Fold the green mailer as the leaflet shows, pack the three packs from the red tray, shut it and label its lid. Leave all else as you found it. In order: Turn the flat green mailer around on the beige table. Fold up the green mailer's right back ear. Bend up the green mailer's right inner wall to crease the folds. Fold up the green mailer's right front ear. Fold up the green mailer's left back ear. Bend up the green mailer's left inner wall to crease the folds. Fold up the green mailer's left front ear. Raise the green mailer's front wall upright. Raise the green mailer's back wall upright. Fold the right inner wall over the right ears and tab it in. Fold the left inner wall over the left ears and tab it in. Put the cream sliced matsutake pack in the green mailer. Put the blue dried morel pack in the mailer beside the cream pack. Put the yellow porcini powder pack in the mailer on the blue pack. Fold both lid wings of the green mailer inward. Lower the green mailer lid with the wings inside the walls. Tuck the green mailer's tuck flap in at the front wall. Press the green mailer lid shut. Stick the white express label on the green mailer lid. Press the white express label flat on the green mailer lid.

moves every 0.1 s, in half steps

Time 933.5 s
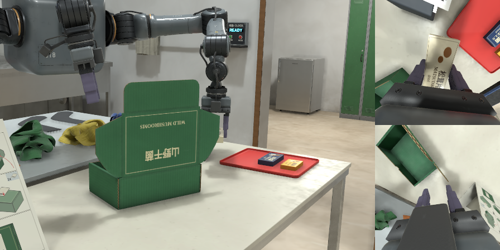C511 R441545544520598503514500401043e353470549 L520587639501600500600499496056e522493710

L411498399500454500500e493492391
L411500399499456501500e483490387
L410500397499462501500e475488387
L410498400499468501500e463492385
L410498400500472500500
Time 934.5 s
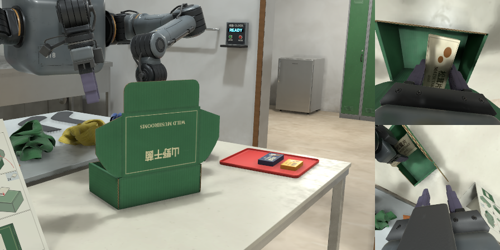C511 R441545544520598503514500401043e353470549 L471587583500600501585500553056e499494649

L439500433500486500500
L462500458499490499500
L485500481
L497498494
L501498499499500501500
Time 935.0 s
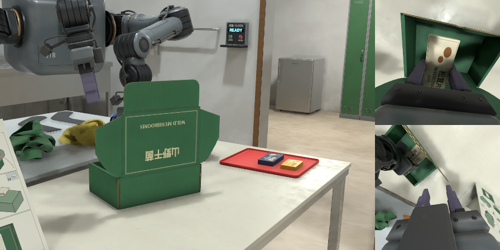C511 R441545544521598503514500401043e353470549 L464587575500600500581500559056e488496640

hold
L501504501
L501526501
L503554500
L500578500e490540490
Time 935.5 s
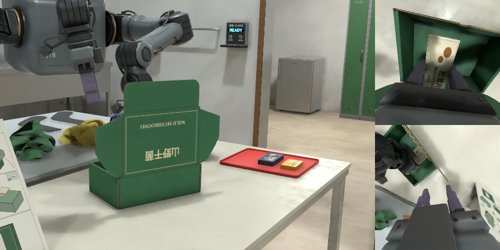C511 R441545544521598503514500401043e353470549 L464595575500600500581500559056e488500640

L500590500e486546489
L500584500
L500572500
L500548500
L500526500500500500508
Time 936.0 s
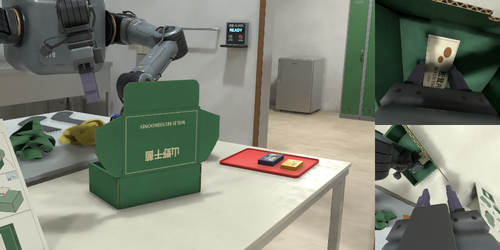C511 R441545544520598503514500401043e353470549 L464614575500600500581500559056e484512638

L501510499
hold
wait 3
L500500500
hold
L500482500
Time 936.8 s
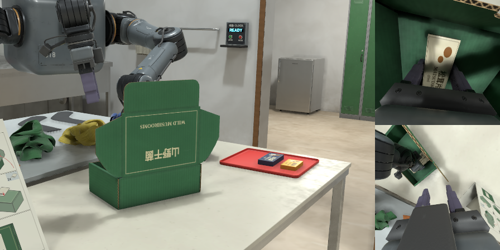C511 R441545544521598503514500401043e353470549 L464614575500600500581500559064e484512638

L500450500
L501424499e516450507
L500408500e516440507
L500406500e513440507
L500416500
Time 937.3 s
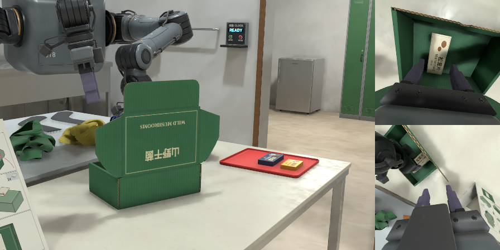C511 R441545544521598503514500401043e353470549 L464592575500600500581500559064e488500639

L507442507500502500500
L522474521500504500500e520468519
L545494540501508499500e536468535
L568500562501514499500e558480555
L585500576500518500500e570486572
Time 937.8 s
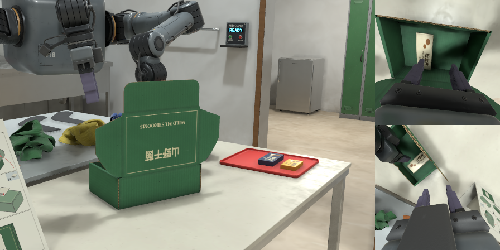C511 R441545544521598503514500401043e353470549 L476586585501600500586500552064e497491648

L595500583501520501500e568484582
L595500586501522501500e563486588
L595500586500522500500e557486593
L595500586500522500500e547486592
L598500585500522500500e539490590
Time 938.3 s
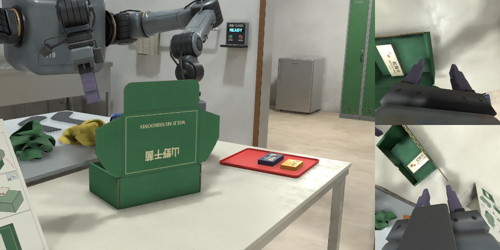C511 R441545544521598503514500401043e353470549 L500586607500600500594500534064e514487673

L598500585500526500503e532490588
L598500583500534500500e523486583
L597500581501538499500
L599498581501540499500
L599498581500542500503e512508575
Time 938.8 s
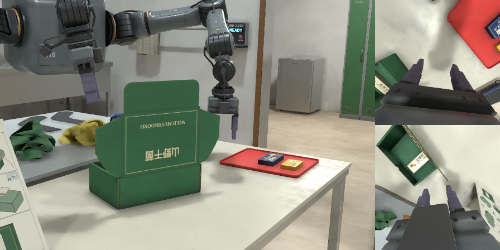C511 R441545544521598503514500401043e353470549 L527586630500600500600500503067e520484696

L599500581500542500500e510522570
L599500581501542499500
L601500580501544499500
L599504578500540500500e501514542
L595512577500536500500e502522530
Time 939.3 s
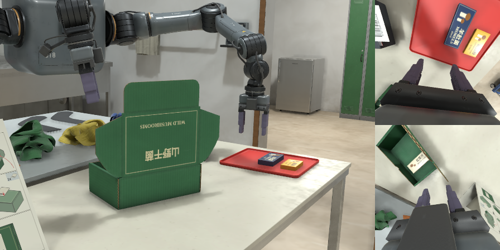C511 R441545544521598503514500401043e353470549 L558587655499600500592501461068e522489712

L589528574501528499500e503530517
L579544565501516499500e504540504
L563548552500508500500e504544496
L545540534e505530491
L524526518500500497500
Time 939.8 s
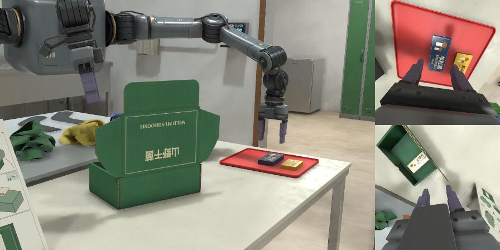C511 R441545544521598503514500401043e353470549 L575597669499600500587501451068e523498712

L509510505
hold
hold
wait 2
L501500499
hold
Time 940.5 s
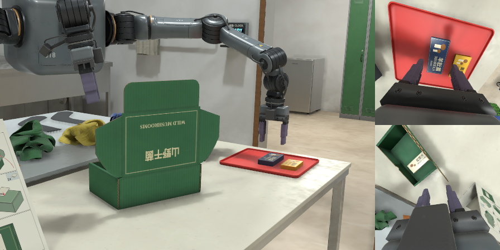C511 R441545544521598503514500401043e353470549 L576598670500600500587500451068e523499712

hold
hold
L499520499
L500544497
L499558499
L500560500
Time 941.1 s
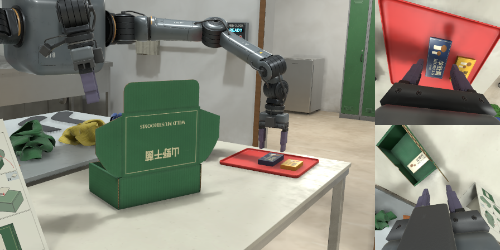C511 R441545544521598503514500401043e353470549 L576604669500600500587500451068e523503710

L500550500
L501536499
L500518500
L500506500
hold
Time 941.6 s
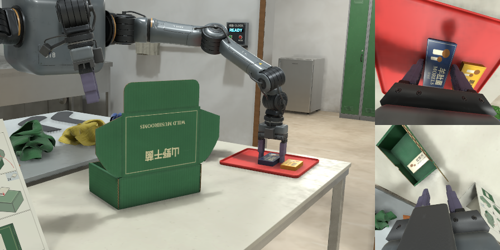C511 R441545544521598503514500401043e353470549 L576614669500600500587500451068e523508707

L500500500500500500497
hold
hold
hold
hold
L500498500500500500497
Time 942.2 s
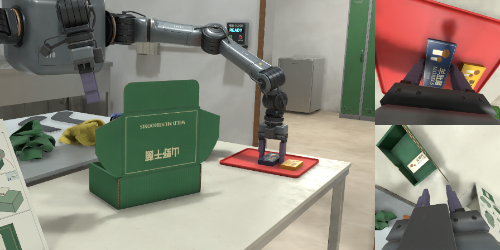C511 R441545544521598503514500401043e353470549 L576614669500600500587500451062e523508707

hold
L500500500500500500497
hold
L500500500500500500497
hold
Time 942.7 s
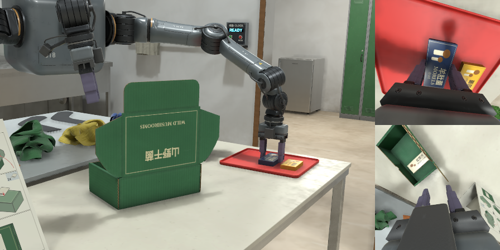C511 R441545544521598503514500401043e353470549 L576614669500600500587500451056e523508707

L500500500500500500497
hold
L500500500500500500497
hold
L500500500500500500497
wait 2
L500480500500500500497
L497458497
L490432490
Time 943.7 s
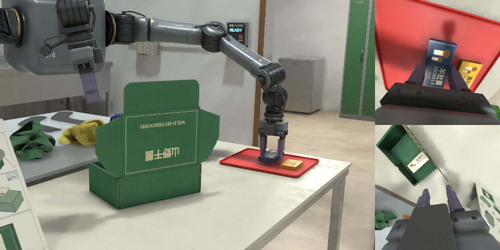C511 R441545544521598503514500401043e353470549 L576610669500600500587500451054e523505709

L477412481500498500500
L457410464500496500500e498448526
L438422449501490501500
L422448437500478503500
L411472428499468501500
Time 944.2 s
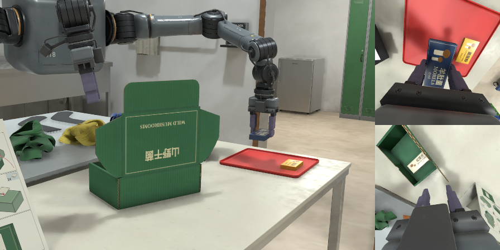C511 R441545544521598503514500401043e353470549 L562589658500600500591500459054e522495714

L405488426500462500500
L403498422501458501500e502500463
L403500419500454503500e500492450
L402498417499454501500e497484442
L402498420500454500500e496490438
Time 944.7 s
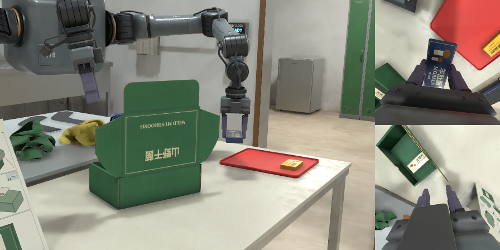C511 R441545544520598503514500401043e353470549 L535587636500600500600500498054e522493704

L402500423500454500500e491492428
L402500420499454501500e487488424
L403498419499458501500e481498416
L405500417501464501500e474492409
L406500416501470501500e464488402
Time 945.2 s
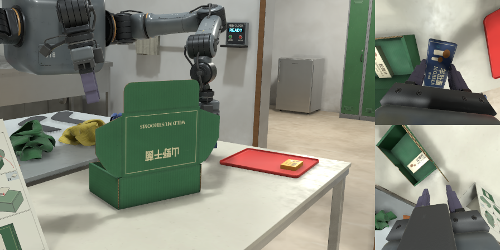C511 R441545544520598503514500401043e353470549 L508587614500600500593500538054e518491681

L409498413499476501500e458498405
L412498413499478501500e454508409
L416498417500480500500e448512412
L422498423500484500500e447510422
L439500442500488500500e456510442
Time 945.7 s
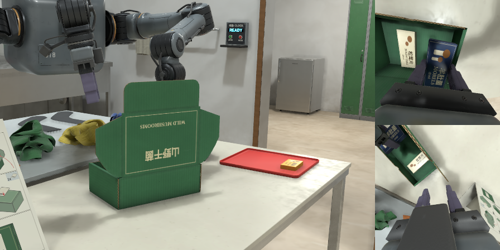C511 R441545544520598503514500401043e353470549 L484587590500600501583500556054e504492656

L461498463499492499500e471506464
L484500485e485504483
L496500496499500501500e497500497
hold
hold
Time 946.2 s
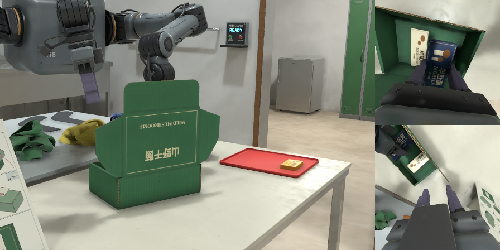C511 R441545544521598503514500401043e353470549 L478586585500600500581500559054e500493651

hold
hold
L501500501
L503500503
hold
hold
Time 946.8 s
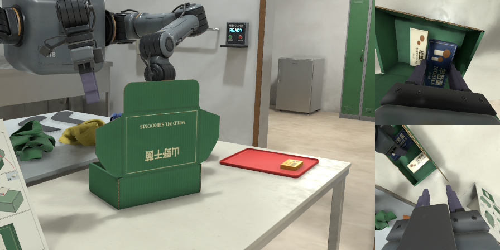C511 R441545544521598503514500401043e353470549 L479586585500600500581500559054e501493651

hold
L499528499
L499556499
L499578499
L499590499
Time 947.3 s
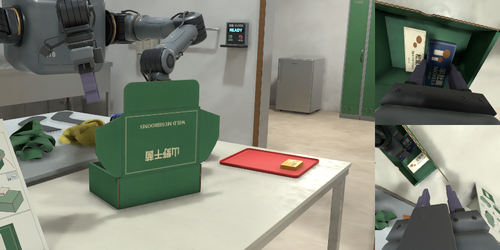C511 R441545544521598503514500401043e353470549 L479600585500600500581500559054e500500650

L499588499e486544486
L500572500e487538488
L500546500e493528496
L501526501500498500508
L501512499
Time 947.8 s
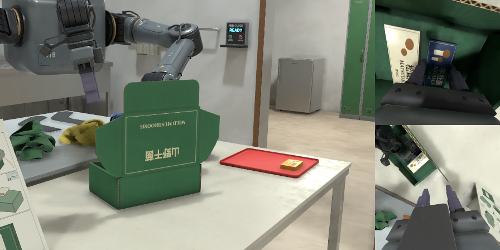C511 R441545544521598503514500401043e353470549 L479615585500600500581500559054e497509647

L500504500
hold
hold
hold
L500466500
L500432500
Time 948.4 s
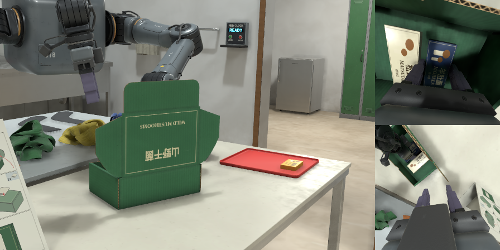C511 R441545544521598503514500401043e353470549 L479614585500600500581500559062e497508648

L501412499
L501406499e510438510
L500410500
L503424503500502500500
L513458515500504500500
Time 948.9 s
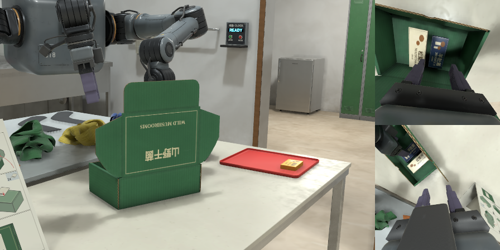C511 R441545544521598503514500401043e353470549 L479588585500600500581500559062e500494651

L529488530501506499500
L555500555501510499500
L577500573500514500500
L590500586500518500500e551486585
L593500588501520499500e546482591
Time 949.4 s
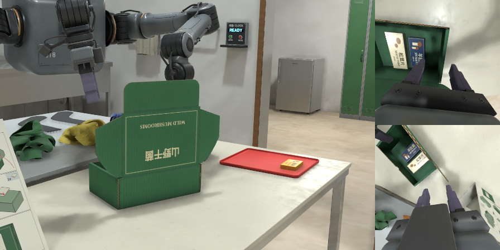C511 R441545544521598503514500401043e353470549 L493587599501600500586500551062e512491668

L595500583501522499500e539486590
L601500577500528497503e532492586
L609498568500534497500e523492574
L613500561500540497500e514488561
L616500558500544497500
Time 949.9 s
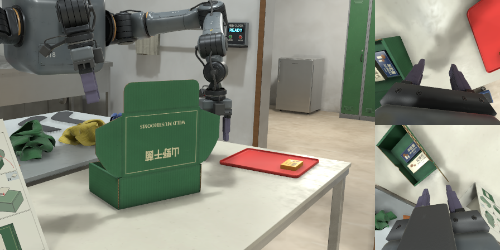C511 R441545544521598503514500401043e353470549 L521586620502600499597498526062e520488690

L619498555501546496504
L617498554501546496500
L619498552500546497500e505508527
L619500552500546497500e506524522
L616502555501546496500
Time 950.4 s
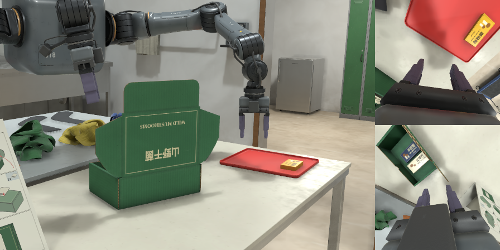C511 R441545544521598503514500401043e353470549 L554586636504600498598496482066e522490699

L614510554501542496500e503524497
L610518550498534496500e501534482
L599536544500524497500e498552459
L584550539501514499500
L560548527
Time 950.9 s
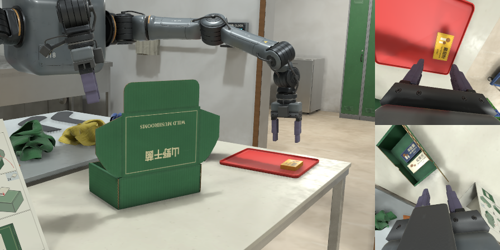C511 R441545544521598503514500401043e353470549 L586593651505600497588494452066e521501690

L541534515
L521518507500500497500
hold
hold
hold
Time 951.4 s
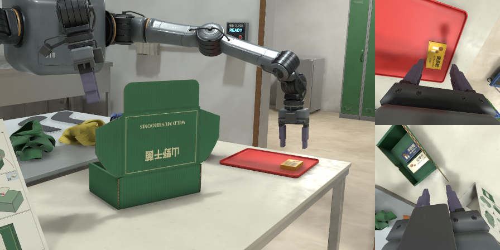C511 R441545544521598503514500401043e353470549 L592598654506600497587493452066e519509683

hold
hold
hold
L499500499
hold
hold
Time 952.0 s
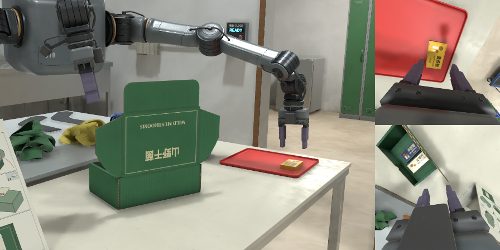C511 R441545544521598503514500401043e353470549 L591598653506600497587493452066e519508683

hold
L499522501500502500503
L499544501
L496558502
L496562502
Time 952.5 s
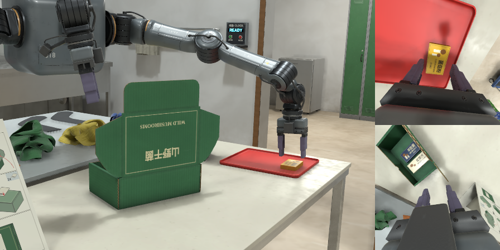C511 R441545544520598503514500401043e353470549 L591608654506600497587493451068e517514681

L497552500500502500500
L500536500
L501518499
hold
hold
L501500499500500500497
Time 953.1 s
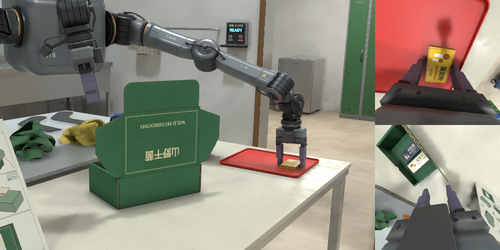C511 R441545544521598503514500401043e353470549 L591614654506600497587493450069e515522678

L500500500
L500500500
hold
hold
L500500500500500500497
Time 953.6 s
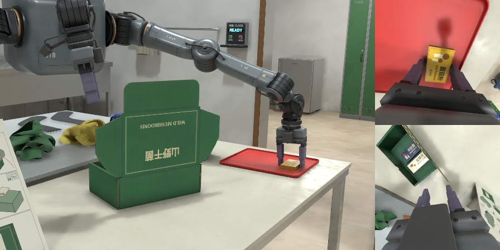C511 R441545544521598503514500401043e353470549 L591614654506600497587493450066e515522678

hold
L500500500500500500497
hold
L500500500500500500497
hold
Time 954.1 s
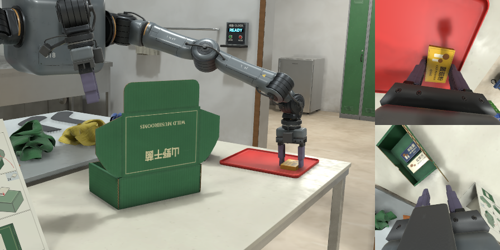C511 R441545544521598503514500401043e353470549 L591614654506600497587493450057e515522678

L500500500500500500497
hold
L500500500500500500497
hold
L500500500500500500497
L500500500500500500497
hold
L500500500500500500497
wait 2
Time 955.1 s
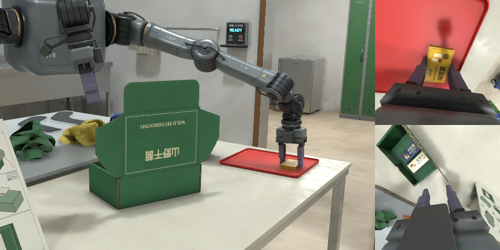C511 R441545544521598503514500401043e353470549 L591614653506600497587493450053e515522678

L500480500
L497458500
L487430493500498500500
L469410487
L444406474500496500500
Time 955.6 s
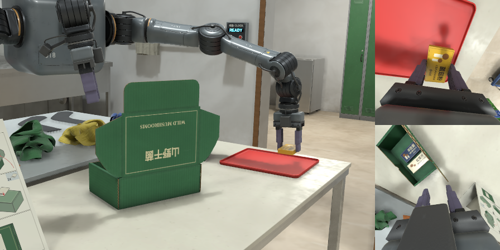C511 R441545544521598503514500401043e353470549 L586598651507600497587493452053e520508688

L423420465499490501500
L403448454500478503500
L393474447500468503500e502476530
L384490445500460503500e499474507
L383498446500456503500e498480493
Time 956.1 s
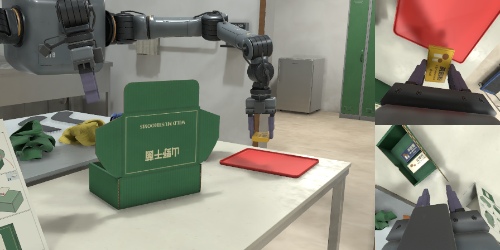C511 R441545544521598503514500401043e353470549 L558587638507600498597493477053e522497702

L380502446500454503500e497480477
L378502445500454503500e495484465
L381500445500456503500e492482454
L381500445500456503500e489480445
L383498443500456503500e484482435
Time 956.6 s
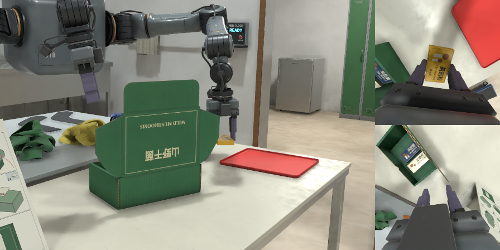C511 R441545544520598503514500401043e353470549 L525587622506600501598494520053e521492692

L385500440500456503500e481492430
L391500432500462503500e473488419
L396500423500470503500e465490412
L402498417499474501500e457502406
L406498413499478501500e450512405
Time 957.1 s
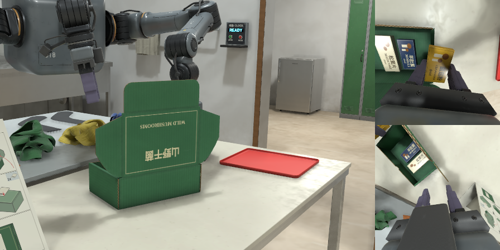C511 R441545544520598503514500401043e353470549 L496587602504600502587495549053e512489668

L410500414500482500500e444510411
L419498420500484500500e437492418
L438498441499488501500e446490438
L462498461500492500500
L484500482500496500500
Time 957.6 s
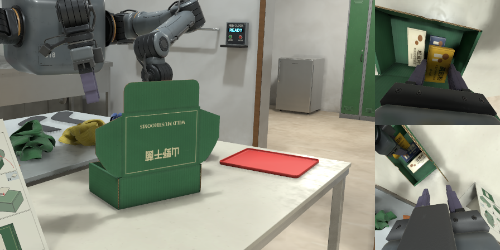C511 R441545544520598503514500401043e353470549 L479587586504600503581495558053e497490649

hold
hold
hold
L500500500
L500514500
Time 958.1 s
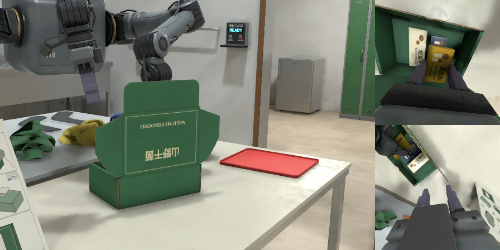C511 R441545544521598503514500401043e353470549 L479587585504600502581496559053e497490648

L500538500
L500562503
L500578503
L500578500e493544487
L500566500e490534488
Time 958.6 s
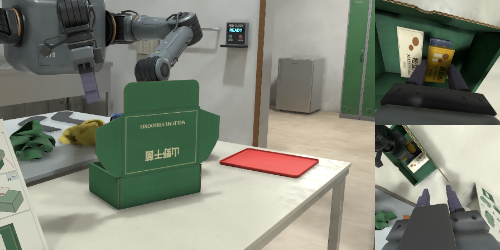C511 R441545544521598503514500401043e353470549 L478605585503600503581496559053e496500646

L501546499
L500530500
L500516500500500500508
hold
hold
